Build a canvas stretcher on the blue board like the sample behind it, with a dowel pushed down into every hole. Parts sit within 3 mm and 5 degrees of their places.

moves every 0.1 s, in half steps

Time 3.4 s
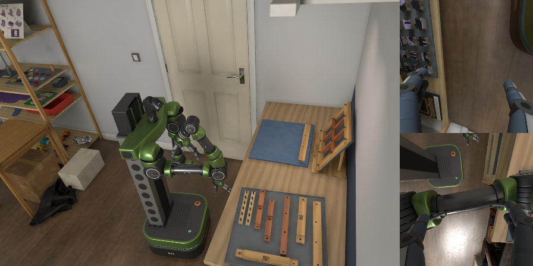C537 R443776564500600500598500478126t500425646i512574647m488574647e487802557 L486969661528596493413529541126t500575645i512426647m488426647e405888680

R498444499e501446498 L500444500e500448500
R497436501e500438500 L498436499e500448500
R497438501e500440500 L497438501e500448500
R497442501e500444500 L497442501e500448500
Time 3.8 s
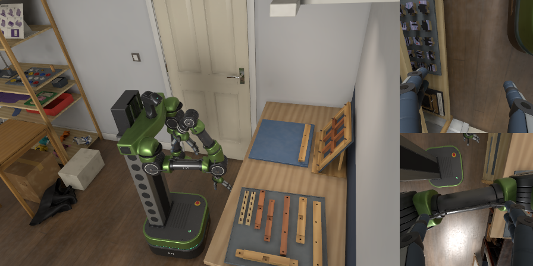C537 R443766564500600500598500478126t500425646i512574647m488574647e487791557 L486959661528596493413529541126t500575645i512426647m488426647e405879680

R497448501e500450500 L499446502e503448499
R498450499e500452500 L500448500e503448499
R498450499e500452500 L500448500e503448499
R498448499e500450500 L500448500e503448499
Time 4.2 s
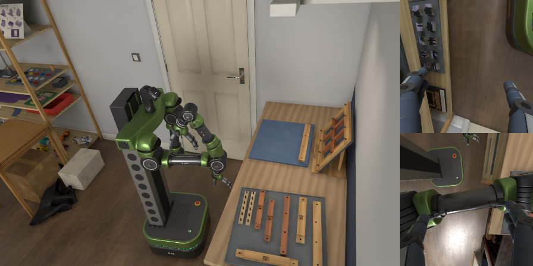C537 R443757564500600500598500478126t500425646i512574647m488574647e487782557 L486950661528596493413529541126t500575645i512426647m488426647e405870680

R497446501e500448500 L500446500e503448499
R497448501e500450500 L500448500e503448499
R497446501e500448500 L498446499e503448499
R497448501e500450500 L498448499e503448499
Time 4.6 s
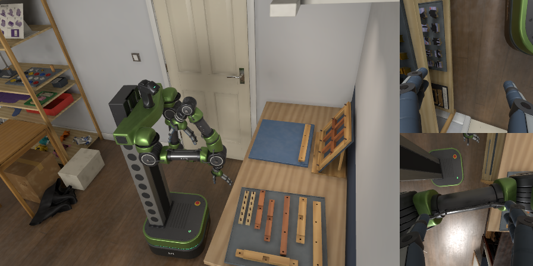C537 R443748564500600500598500478126t500425646i512574647m488574647e487773557 L486940661528596493413529541126t500575645i512426647m488426647e405861680

R497446501e500448500 L498446499e502448501
R497448501e500450500 L500448500e503448499
R498446499e501448498 L499444502e503448499
R498446499e501448498 L499446502e503448499
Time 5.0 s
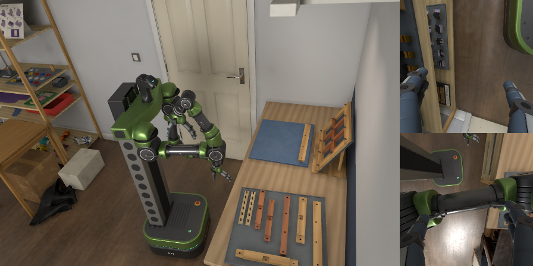C537 R443738564500600500598500478126t500425646i512574647m488574647e487764557 L486931661528596493413529541126t500575645i512426647m488426647e405852680

R498448499e501450498 L497448501e503448499
R497450501e500452500 L498450499e503448499
R497446501e500450500 L498446499e503448499
R497446501e500448500 L500446500e503448499
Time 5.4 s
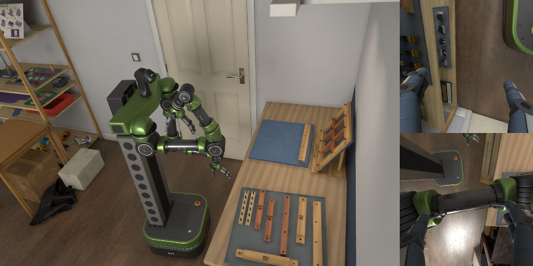C537 R443729564500600500598500478126t500425646i512574647m488574647e487755557 L486922661528596493413529541126t500575645i512426647m488426647e405843680

R496448500e500450500 L500448500e503448499
R496448500e500450500 L500446500e503448499
R497448501e500450500 L500448500e503448499
R497446501e500448500 L498446499e503448499
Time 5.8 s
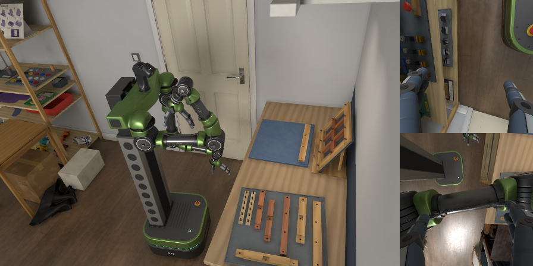C537 R443720564500600500598500478126t500425646i512574647m488574647e487746557 L486913661528596493413529541126t500575645i512426647m488426647e405833680

R497446501e500448500 L497446501e502448501
R497448501e500450500 L497446501e503448499
R498448499e501450498 L499448502e503448499
R498448499e501452498 L500448500e503448499
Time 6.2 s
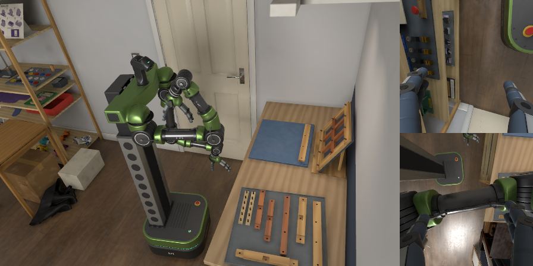C537 R443711564500600500598500478126t500425646i512574647m488574647e487737557 L486904661528596493413529541126t500575645i512426647m488426647e405824680

R498446499e501448498 L500446500e503448499
R497446501e500450500 L498446499e503448499
R497446501e500448500 L498446499e503448499
R496448500e500450500 L498448499e503448499
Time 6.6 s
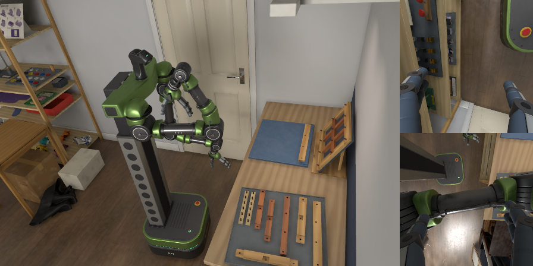C537 R443702564500600500598500478126t500425646i512574647m488574647e487727557 L486895661528596493413529540126t500575645i512426647m488426647e405815680

R496448500e500450500 L498446499e503448499
R497448501e500450500 L499446502e503448499
R497448501e500450500 L499446502e503448499
R497448501e500450500 L497448501e503448499
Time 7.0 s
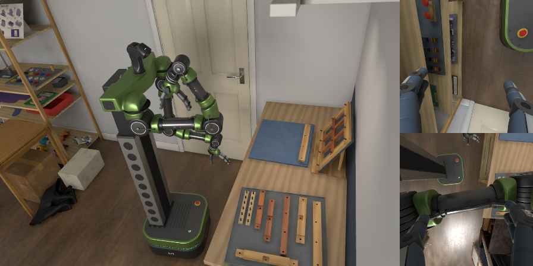C537 R443693564500600500598500478126t500425646i512574647m488574647e487718557 L486885661528596493413529541126t500575645i512426647m488426647e405806680

R497450501e500454500 L498452499e504448500
R497456501e498460499 L498456499e505448498
R497464501e498468499 L500464500e505454498
R498472499 L500472500e505466498
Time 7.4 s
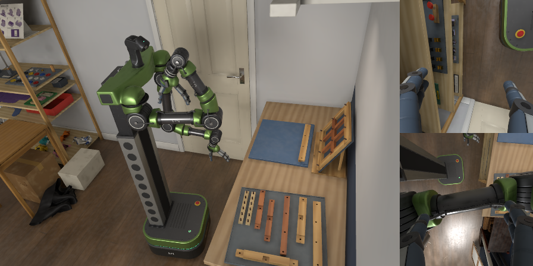C537 R443685564500600500598500478126t500425646i512574647m488574647e487711557 L486878661528596493413529541126t500575645i512426647m488426647e405797680

R498480499 L497482501e503480499
L497488501
hold
hold
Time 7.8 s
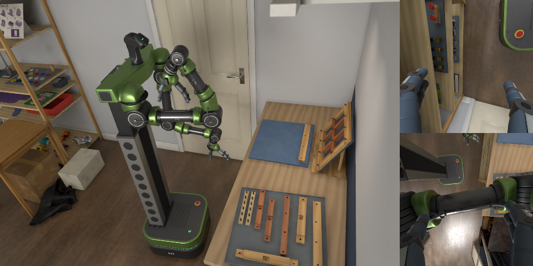C537 R443683564500600500598500478126t500425646i512574647m488574647e487708557 L486876661528596493413529541126t500575645i512426647m488426647e405794680

hold
R496498500
R496492500 L498492499
R496482500e500484500 L498482499e504484500
R497468501e500470500 L500468500e504468500
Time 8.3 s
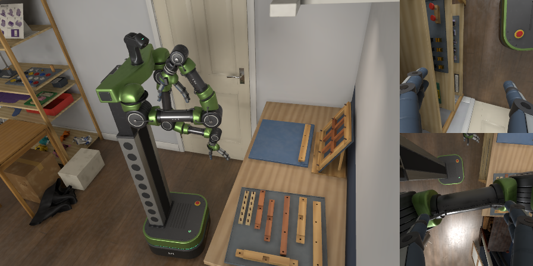C537 R443682564500600500598500478126t500425646i512574647m488574647e487707557 L486874661528596493413529541126t500575645i512426647m488426647e405794680

R497452501e500456500 L500452500e504454500
R497442501e500444500 L499440502e502450501
R496438500e500440500 L497438501e500448500
R496440500e500442500 L497440501e500448500
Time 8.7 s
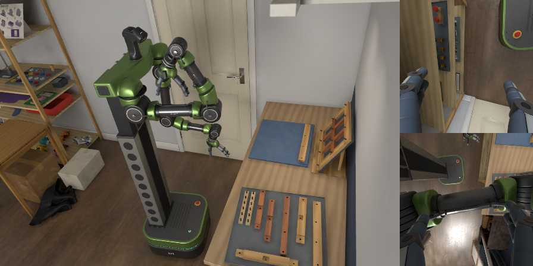C537 R443672564500600500598500478126t500425646i512574647m488574647e487698557 L486865661528596493413529541126t500575645i512426647m488426647e405785680

R497444501e500446500 L498444499e503448499
R497446501e500448500 L498446499e503448499
R497448501e500450500 L498446499e503448499
R497448501e500450500 L500448500e503448499
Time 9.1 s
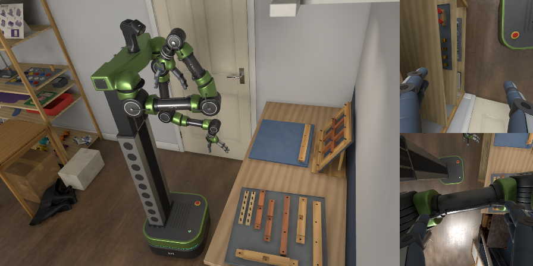C537 R443663564500600500598500478126t500425646i512574647m488574647e487688557 L486856661528596493413529541126t500575645i512426647m488426647e405776680

R497450501e500452500 L500448500e503448499
R496448500e500450500 L497448501e503448499
R496446500e501448498 L497446501e503448499
R496446500e501448498 L497446501e503448499
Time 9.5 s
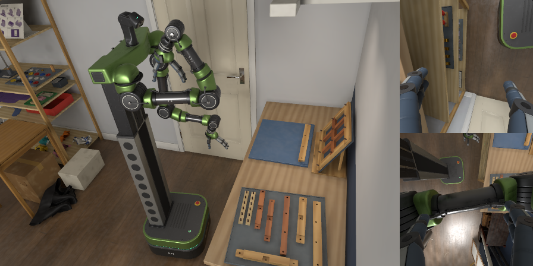C537 R443654564500600500598500478126t500425646i512574647m488574647e487679557 L486847661528596493413529541126t500575645i512426647m488426647e405767680

R497448501e500450500 L498448499e504448500
R497456501e498458499 L498454499e505448498
R497466501e498470499 L500466500e507456499
Le505472498
